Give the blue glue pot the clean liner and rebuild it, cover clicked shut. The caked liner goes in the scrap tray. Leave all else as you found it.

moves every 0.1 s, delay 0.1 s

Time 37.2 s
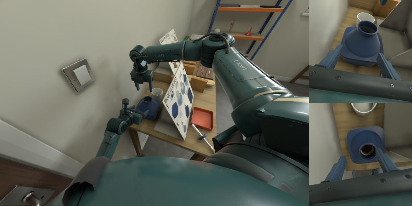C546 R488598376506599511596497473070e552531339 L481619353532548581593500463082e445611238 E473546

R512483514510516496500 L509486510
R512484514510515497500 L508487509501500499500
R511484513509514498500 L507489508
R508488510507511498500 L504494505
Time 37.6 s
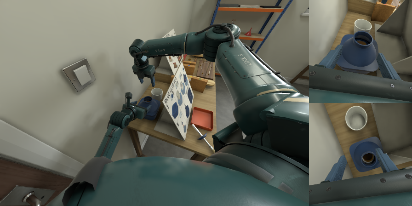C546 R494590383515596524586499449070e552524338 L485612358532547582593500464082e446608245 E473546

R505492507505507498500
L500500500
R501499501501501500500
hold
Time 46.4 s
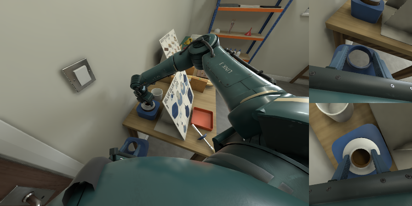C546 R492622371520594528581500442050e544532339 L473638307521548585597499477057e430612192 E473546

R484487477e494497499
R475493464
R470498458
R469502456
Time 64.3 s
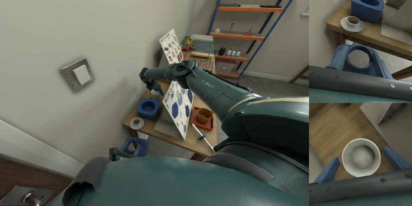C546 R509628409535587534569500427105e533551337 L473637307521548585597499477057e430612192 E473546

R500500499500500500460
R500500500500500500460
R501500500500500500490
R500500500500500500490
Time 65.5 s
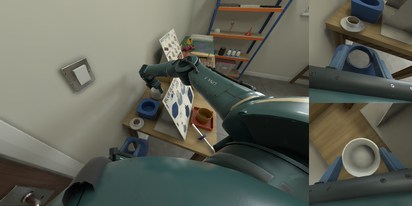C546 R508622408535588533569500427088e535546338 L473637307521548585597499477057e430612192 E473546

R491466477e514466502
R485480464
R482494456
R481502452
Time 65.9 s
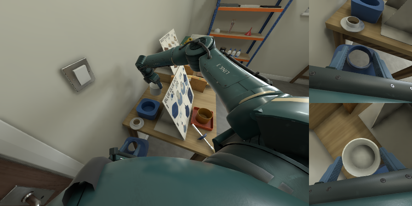C546 R505608400535588533569500427088e541533339 L473637307521548585597499477057e430612192 E473546

R481503452
R482502455
R483502459
R487501469
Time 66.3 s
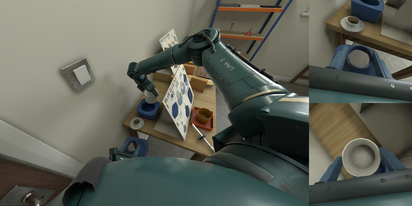C546 R497609381535588533569500427088e541528338 L473637307521548585597499477057e430612192 E473546

R491502479
R496501490
hold
hold
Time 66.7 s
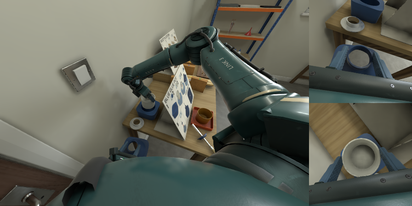C546 R493610371535588533569500427088e539527338 L473637307521548585597499477057e430612192 E473546

hold
R499506499
R498511498
R499513499
R499512500
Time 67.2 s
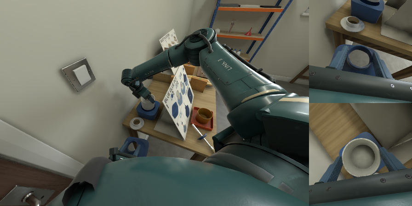C546 R493612371535588533569500427088e538529338 L473637307521548585597499477057e430612192 E473546

R500516500
R500520499
R500523500
R500523500
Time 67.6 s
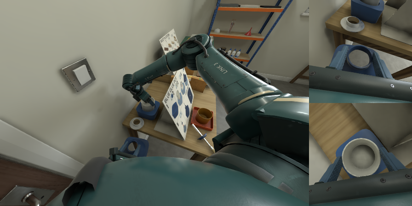C546 R493619371535588533569500427088e537533338 L473637307521548585597499477057e430612192 E473546

R500518500e498516501
R500511500e501512501
R500505500e501507500
hold
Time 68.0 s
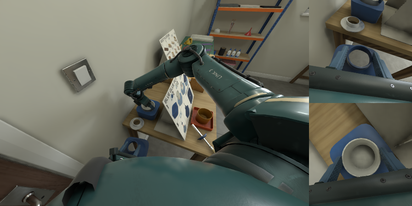C546 R493626371535588533569500427088e536539338 L473637307521548585597499477057e430612192 E473546

R500500500
hold
R500500500501500500514
hold
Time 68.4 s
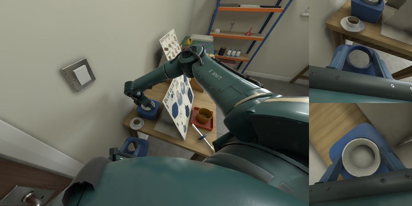C546 R493627371535588533569500427088e536540338 L473637307521548585597499477057e430612192 E473546

hold
hold
R500499500
R500491500
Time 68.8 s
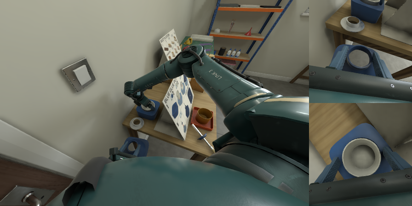C546 R492627371535587534569500427102e536539338 L473637307521548585597499477057e430612192 E473546

R498482497499499500500
R490479485498497501500
R480482472496494503500
R471489461494491505500
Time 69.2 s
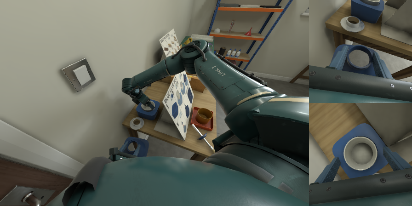C546 R488619365532589533572500431102e536535338 L473637307521548585597499477057e430612192 E473546

R468497456494490505500
R469508457494491505500
R474516463495492504500
R485520479497495503500
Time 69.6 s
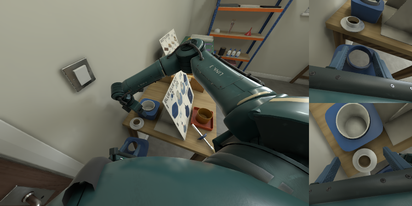C546 R477620350522593529580500439102e533535337 L473637307521548585597499477057e430612192 E473546

R494520492
R500513499
hold
hold
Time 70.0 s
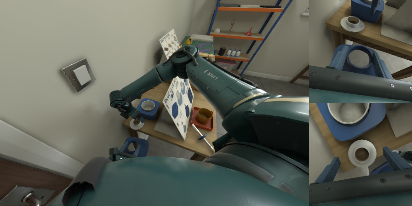C546 R475627346520594528582500442102e529539337 L473637307521548585597499477057e430612192 E473546

R500507500500500500466
R500516500
R500524500
R500527500
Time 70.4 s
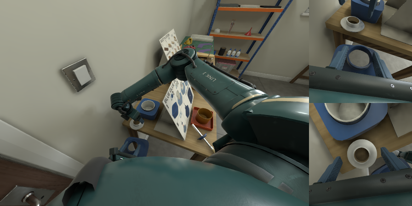C546 R475631346520594528582500442088e529541336 L473637307521548585597499477057e430612192 E473546

R500524500
R500519499
R500510500
R500503500
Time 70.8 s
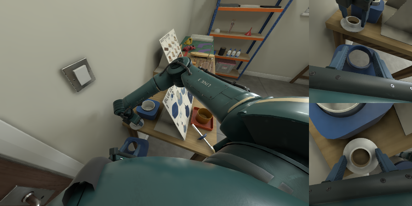C546 R475640346520594528582500442068e527548335 L473637307521548585597499477057e430612192 E473546

hold
R500500500
R500500500499500500460
R500500500499500500460
R500500500500500500460
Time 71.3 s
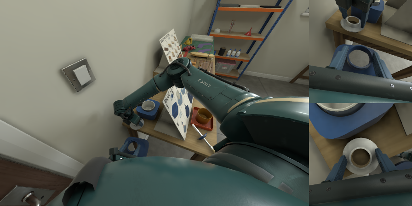C546 R475640346520594528582500442067e527548335 L473637307521548585597499477057e430612192 E473546

R500500500500500500460
R500500500500500500460
R500500500500500500490
R500500500500500500490
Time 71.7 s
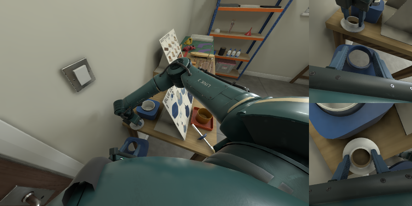C546 R475640346520594528582500442050e527548335 L473637307521548585597499477057e430612192 E473546

R500500500500500500490
R500499500
R499491498
R499480497
R498464496
R499454498
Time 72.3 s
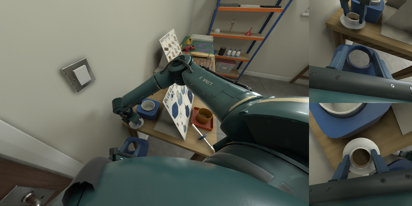C546 R474635345520594528582500442050e527546336 L473637307521548585597499477057e430612192 E473546

R504452507e513469504
R513459518e518471504
R523477532e526483505
R529494542
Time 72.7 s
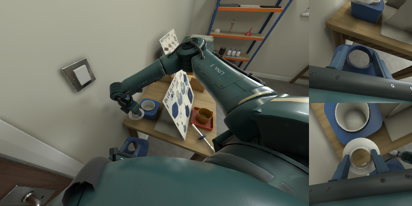C546 R477617349520594528582500442050e533534337 L473637307521548585597499477057e430612192 E473546

R531503546
R529504542
R523503532
R515502522
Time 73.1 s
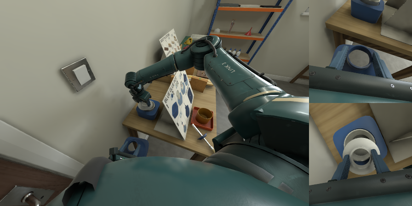C546 R490617367520594527581500442050e544533339 L473637307521548585597499477057e430612192 E473546

R507500511
hold
hold
hold
R499506499
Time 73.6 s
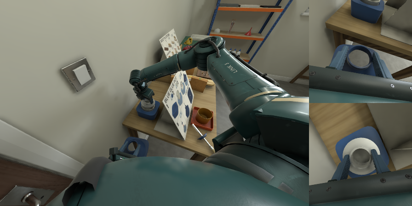C546 R493618371520594528581500442050e548534340 L473637307521548585597499477057e430612192 E473546

R499511499
R500512499
R500508500
R499506500
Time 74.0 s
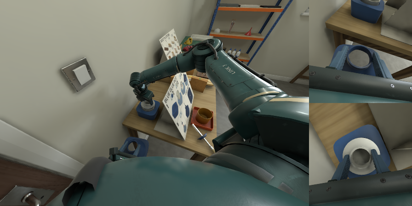C546 R492621371520594527581500442050e547536340 L473637307521548585597499477057e430612192 E473546

R499506499
R500504499
R501502500
hold
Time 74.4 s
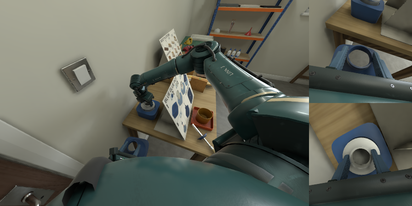C546 R492623371520594528582500442050e546537340 L473637307521548585597499477057e430612192 E473546

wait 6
R500500500500500500516
hold
hold
hold
hold
hold
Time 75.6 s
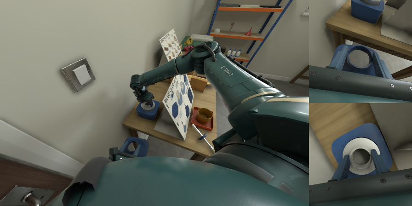C546 R492623371520594528581500442050e546537340 L473637307521548585597499477057e430612192 E473546

hold
hold
R500495500
R500486500
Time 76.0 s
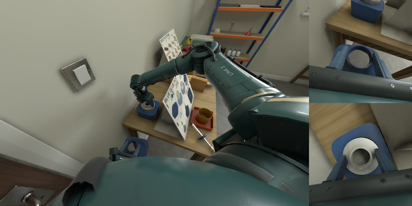C546 R492623371520594528582500442066e546537340 L473637307521548585597499477057e430612192 E473546

R500472500500499500500
R500459500499497500500
R501450500497494500500
R502446500495492500500
